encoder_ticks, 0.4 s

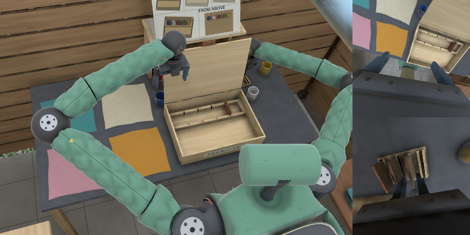R joints 92 57 -101 94 -89 81 -146, 818 -410 71, 0 0 -100, 4 -100 0, 26. L joints 115 41 -90 114 -66 97 -105, 634 99 405, 0 0 -100, 0 -100 0, 110. Torso joints 586. Base. Camera -169 453 1450, 50 -25 -83, -35 -93 7
3096,2695,902,3117,1031,2967,390,26,3357,2512,1022,3345,1295,3150,850,110,586,0,0,2048

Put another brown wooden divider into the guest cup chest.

3092,2680,882,3092,1032,2943,381,26,3361,2512,1021,3343,1298,3151,848,110,582,0,0,2048
